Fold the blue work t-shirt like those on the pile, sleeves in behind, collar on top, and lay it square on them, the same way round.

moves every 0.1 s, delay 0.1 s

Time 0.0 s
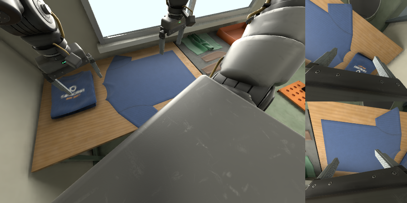C560 R522573371500600500426500432110e577483347 L436573314500600500426500432110e426474253 E458560

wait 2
R502500501500500501500
R504500504500499502500
R508500507500498503500
R511500510500496505500
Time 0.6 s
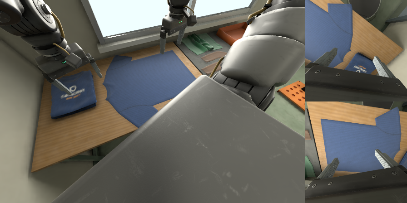C560 R523573372498600500427499432110e578484347 L436573314500600500426500432110e426474253 E458560

R515501512501495506500e524511496
R517503515501494508500e528514495
R519506516501493509500e531519495
R521509517501492510500e535526496
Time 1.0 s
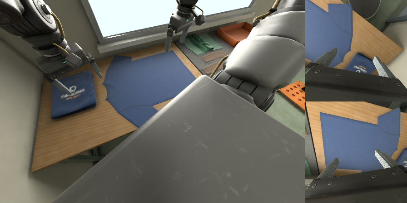C560 R528574377489599500432493427110e587488346 L436573314500600500426500432110e426474253 E458560

R522514517502490510500e536531497
R521519516502488511500e536537498
R518524515503486512500e535543499
R514530514504484513500
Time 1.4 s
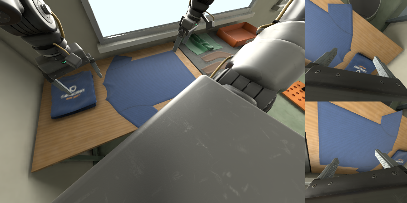C560 R536579383475597499445485418110e600499345 L436573314500600500426500432110e426474253 E458560

R508535512504481514500
R500541509505479514500e520559506
R491545506506476514500e513565510
R479549504508474514500e504567514
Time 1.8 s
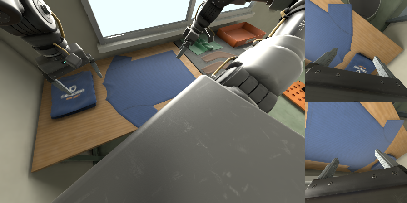C560 R539594388457590496471482406110e611519346 L436573314500600500426500432110e426474253 E458560

R469551501510471514500e495564518
R457550497512468514500e484562520
R446546494514465514500e473557524
R437543490516462514500e462554527
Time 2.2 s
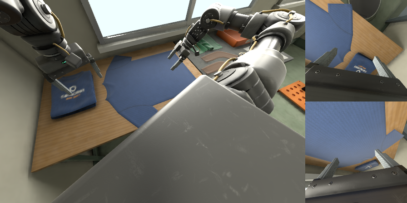C560 R526613387444582487513493401110e610545352 L436573314500600500426500432110e426474253 E458560

R430537489518460513500e452544529
R425533484520458512500e443537530
R423525483523457512500e438526529
R422518481525456511500e432516528
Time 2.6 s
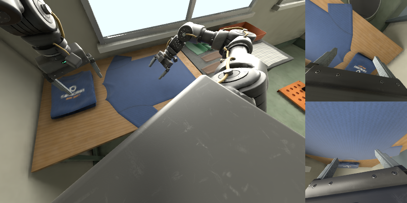C560 R499627382441576474561521424110e592563363 L436573314500600500426500432110e426474253 E458560

R426512482527455510500e429504526
R429507484528454508500e425493523
R434503487530454507500e425485519
R441499491530456506500e430478513
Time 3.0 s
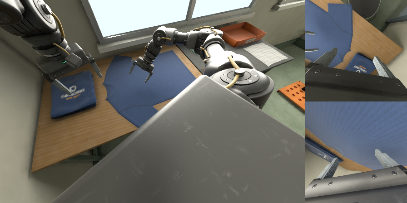C560 R470632376449580467586548484110e565566373 L436573314500600500426500432110e426474253 E458560

R448495495531457505500e433473509
R455491500531459503500e437466505
R459487505531460501500e440462500
R466485509530462498500e444460496
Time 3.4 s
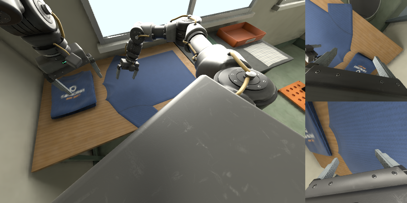C560 R451630374461589476573545551110e539556376 L436573314500600500426500432110e426474253 E458560

R477483512527466496500e453461492
R491484512522471493500e463462491 Le499499500
R506487511516477490500e473465491
R520493509511485487500e482471492
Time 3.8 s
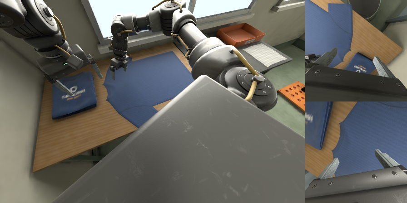C560 R443625379474596493543518589110e521542374 L437574314500600500426500432110e426473254 E458560

R527492507507491486500e490475494
R531495505504496487500e495481496
R529497503502498488500e497487497
R525497503501499491500e499489498
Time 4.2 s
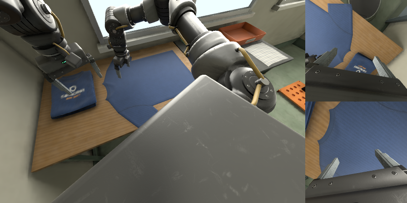C560 R453622382492600499534503594110e515531372 L436573314500600500426500432110e426474253 E458560

R518498502500500493500e499492498
R510498501500500496500
hold
hold
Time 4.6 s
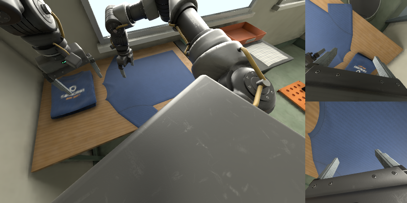C560 R459621382500600500533500594110e515528371 L436573314500600500426500432110e426474253 E458560

hold
B500500499
B500500493
B501500482
R501500500 B502500470
